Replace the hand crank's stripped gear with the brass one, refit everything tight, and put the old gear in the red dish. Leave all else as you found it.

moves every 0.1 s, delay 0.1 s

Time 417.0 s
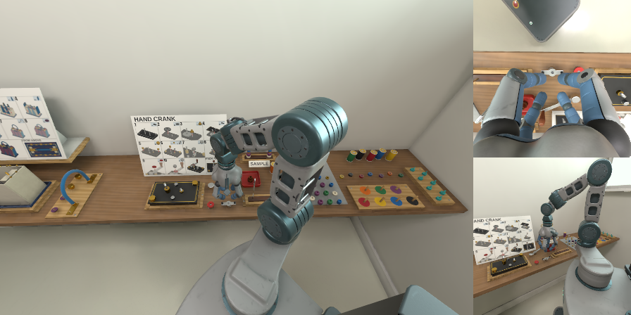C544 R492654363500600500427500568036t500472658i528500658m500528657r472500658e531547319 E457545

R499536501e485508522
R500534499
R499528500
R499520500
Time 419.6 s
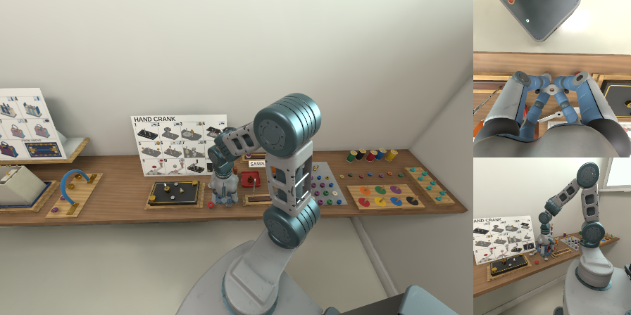C544 R488667363500600500426499567019t500481656i519500657m500520657r480500656e523550327 E457545

R457484511500501500500
R453488512
R451491512500501500500
R450493512
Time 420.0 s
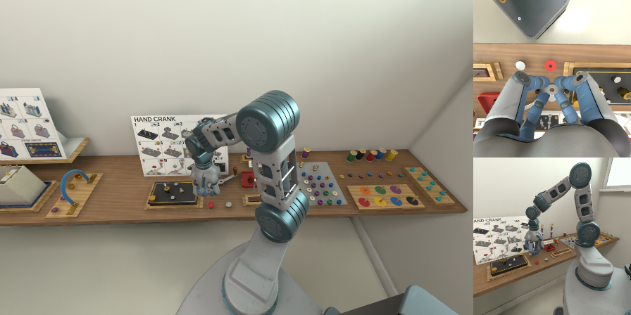C544 R471660368500600500427500568019t500481656i519500657m500520657r480500656e515550331 E457545

R452494512500501500500
R454496512
R460498510e473511512
R467499508
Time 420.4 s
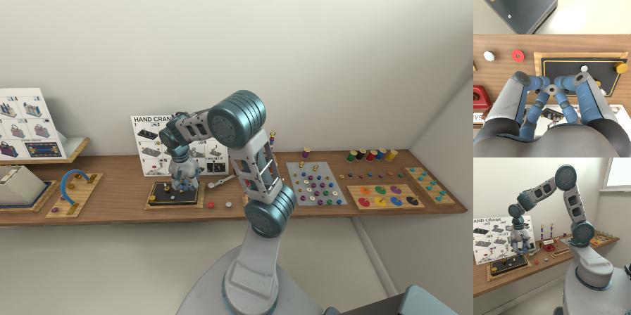C544 R448657374500600500428501569019t500481656i519500657m500520657r480500656e500553338 E457545

R477499506500501501500
R483499504
R492500502
hold
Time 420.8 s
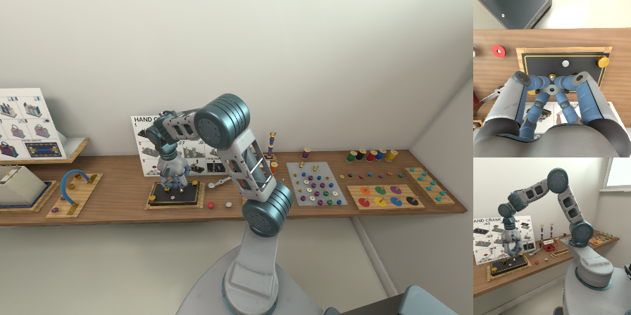C544 R440657376500600499428501570019t500481656i519500657m500520657r480500656e493557341 E457545

R500500500
hold
hold
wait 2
R501510500
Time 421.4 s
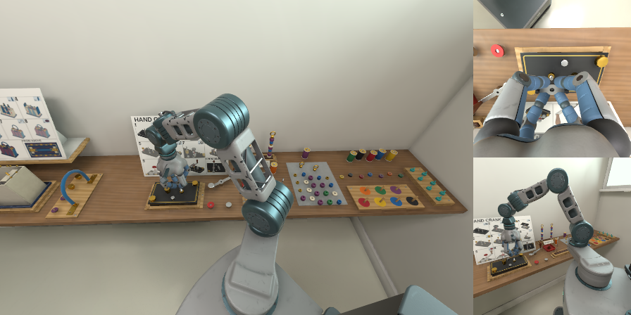C544 R439657376500600500428500570019t500481656i519500657m500520657r480500656e492557342 E457545

R501520499
R500521500
R500517500
R501512500
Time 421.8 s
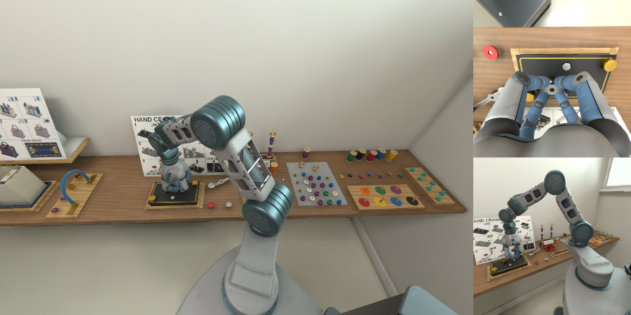C544 R439663376500600500428500570019t500481656i519500657m500520657r480500656e490559343 E457545

R501508500
R500504500
hold
hold
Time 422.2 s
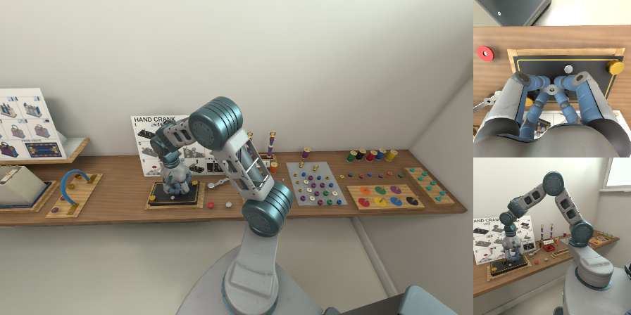C544 R439667376500600500428500570019t500481656i519500657m500520657r480500656e488560344 E457545

hold
R500503500
R500506500
R501506500
R501504500
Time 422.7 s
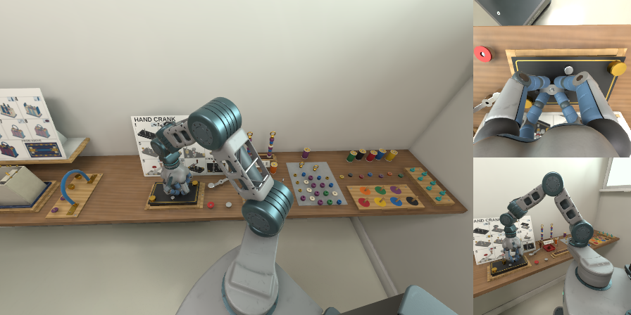C544 R439669376500600500428500570019t500481656i519500657m500520657r480500656e488561344 E457545

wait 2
R500500500
hold
Rt500509496i483500491m500484492r515500493
Rt500503499i494500498m500494498r505500498
Rt500499500i501500500m500501500r499500500
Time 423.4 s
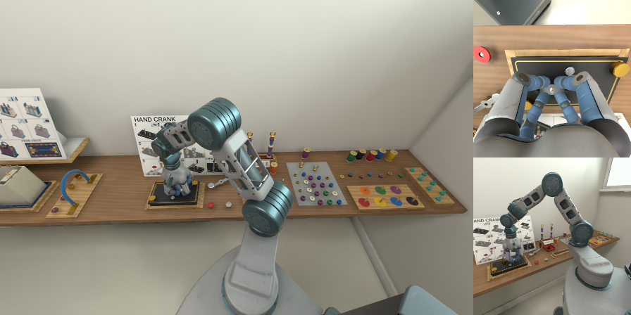C544 R439670376500600500428500570019t500481656i519500657m500520657r480500656e488561345 E457545

Rt500497500i503500500m500503500r497500500
Rt500495499i505500499m500505499r496500499
Rt500490500i511500500m500509500r491500500
Ri510500500m500509500r491500500
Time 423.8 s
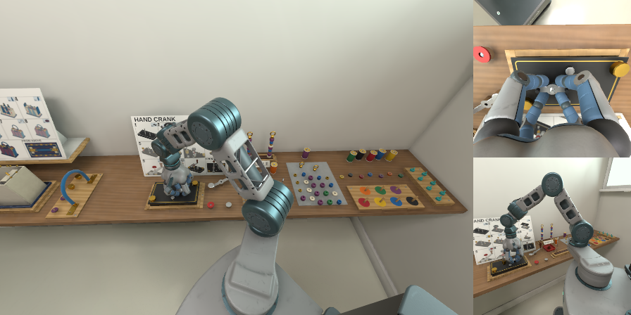C544 R439670376500600500428500570027t500477657i522500657m500524657r477500657e488561345 E457545

Rt500495501i506500500m500505501r495500501
Rm500501500
Ri502500501
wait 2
R499490500i503500501
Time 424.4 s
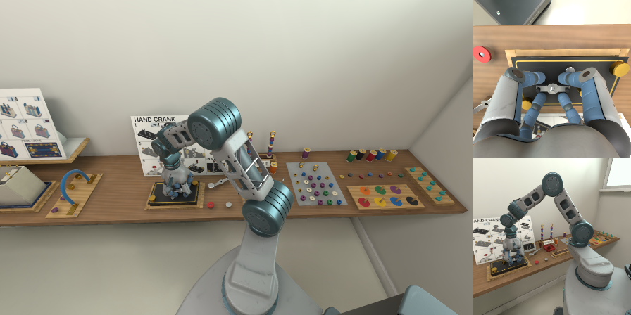C544 R439670376500600500428500570042t500469657i529500657m500530657r469500658e488561345 E457545

R500480500
R503478499i501500500
R508482498i499500500
R519488495
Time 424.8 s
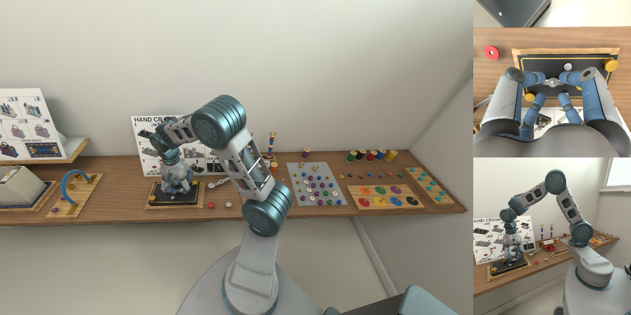C544 R440663376499600500428500570042t500469657i532500658m500530657r469500658e490559343 E457545

R531493492500500499500
R542497489
R549500488
R552502487
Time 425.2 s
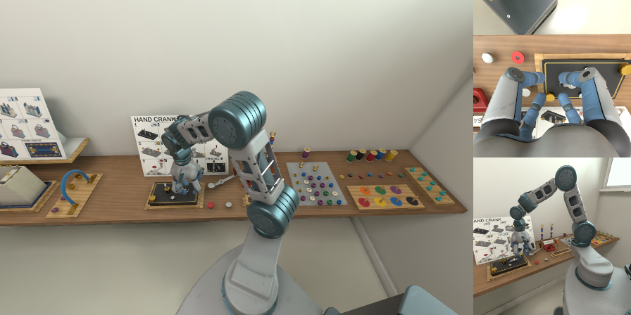C544 R455660372500600500428500570042t500469657i531500658m500530657r469500658e501554338 E457545

R552503486
R552504486
R550504487
R544505489500499500500
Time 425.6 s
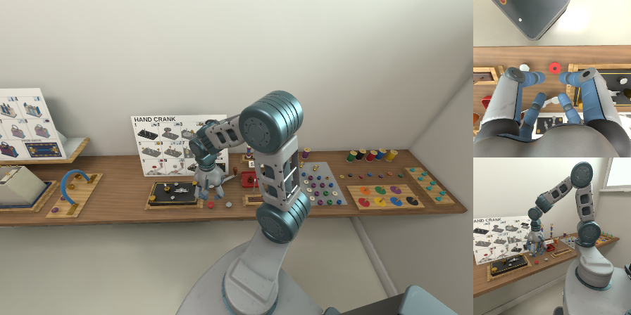C544 R477661366500600500428500570042t500469657i530500658m500530657r469500658e516550330 E457545

R536505491
R526505493
R517504495499500499500
R508502498
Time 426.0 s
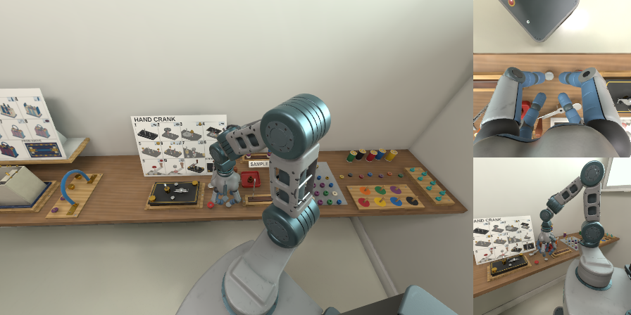C544 R491663363499600500427499569042t500469657i530500658m500530657r469500658e526548324 E457545

hold
hold
hold
hold
hold
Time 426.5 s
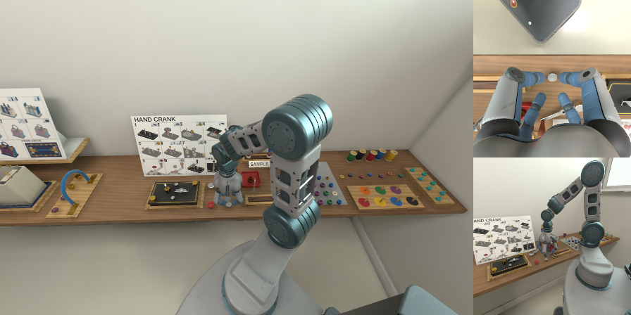C544 R492664362500600500427500569042t500469657i530500658m500530657r469500658e527548324 E457545

hold
R499512501t500502500i496500499m500498500r503500499e496506506
R499523502t500507498i489500496m500491497r511500496e488508514
R500528502t500503499i496500499m500497499r504500499
R499526502t500507497i489500496m500490496r511500496
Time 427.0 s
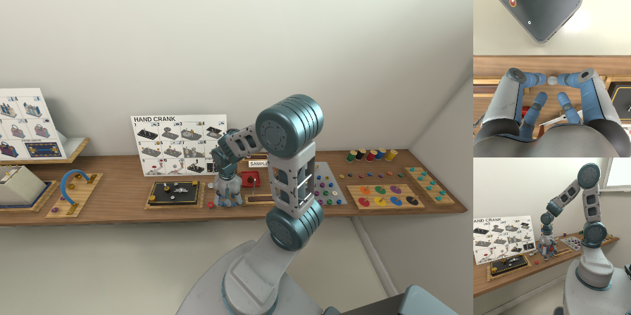C544 R492670363500600500427500569033t500473656i524500656m500526656r475500656e524550327 E457545

R500521500t500498501i504500502m500503502r496500502
R500514499
R500507500
hold
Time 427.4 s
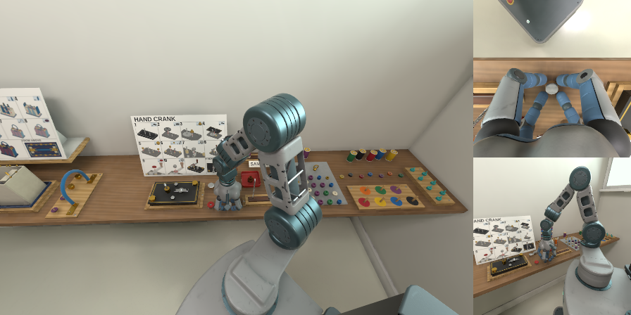C544 R492678363500600500427500569035t500473657i526500657m500527657r474500657e519553333 E457545

hold
hold
Rt500504500i495500500m500495500r504500500
hold
Rt500504500i495500500m500495500r505500500
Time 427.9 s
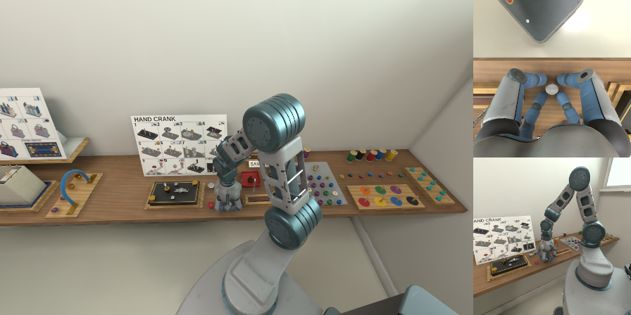C544 R492678363500600500427500569035t500473657i526500657m500527657r473500657e519553333 E457545

Rt500504500i495500500m500495500r505500500
Rt500504500i495500500m500495500r505500500
Rt500504500i495500500m500495500r505500500
Rt500499500i499500500m500499500r501500500
